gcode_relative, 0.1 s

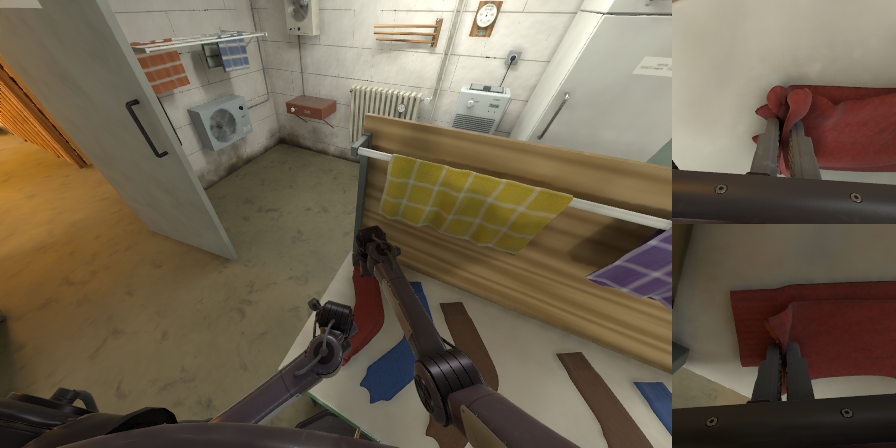R 592 -18 836, 11 2 -99, -97 -21 -11, 4. L 339 43 816, 1 0 -100, 71 -70 1, 8. Base. Head 9 45. Camera 135 13 1524, 70 11 -70, 15 -99 0

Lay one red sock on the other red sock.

T1 G91 G1 X0.2 Y-0.2 Z3.2 A0.6 B-3.0 C-0.1 S3.8
T2 G91 G1 X0.0 Y0.0 Z0.0 A0.1 B-0.1 C0.0 S5.7
